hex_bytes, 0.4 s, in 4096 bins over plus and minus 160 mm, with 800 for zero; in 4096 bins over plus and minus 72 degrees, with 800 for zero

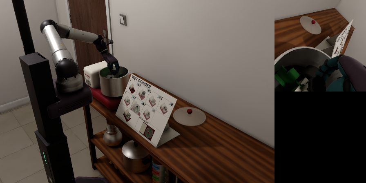R -189 817 1723, 0 100 0, 77 0 -64, 35, tips 15 23 124, 24 74 125, 6 73 125, -10 43 56, -22 42 51. Base. Camera 1054, -1 50 87, 100 3 0

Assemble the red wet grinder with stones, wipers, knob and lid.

82780A80180C7FCD3ACAD8008008007FA8037FA800800800800800800800800800800800800
